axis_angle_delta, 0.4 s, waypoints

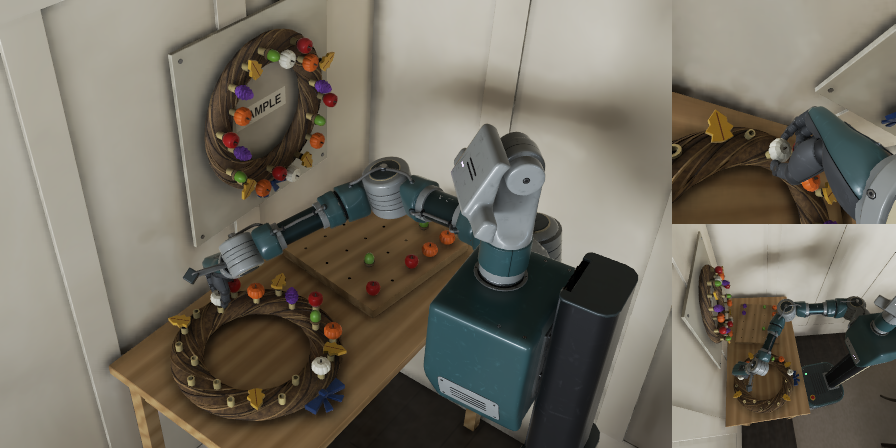R 681 -35 81, 3 -1 -100, 90 -43 3, 21, tips 15 21 124, 15 71 125, 6 44 66, -10 42 58, -22 40 53. Base. Camera -247 903 1317, 43 -65 -62, -83 -56 0

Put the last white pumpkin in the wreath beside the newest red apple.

position: 0.1 0.0 -0.6; gripper: 2.3; thumb: 0.0 -0.1 0.0; index: 0.0 0.1 0.0; middle: 0.0 0.0 0.0; ring: 0.0 0.0 0.0; little: 0.0 0.0 0.0
base: 0.0 0.0 0.0
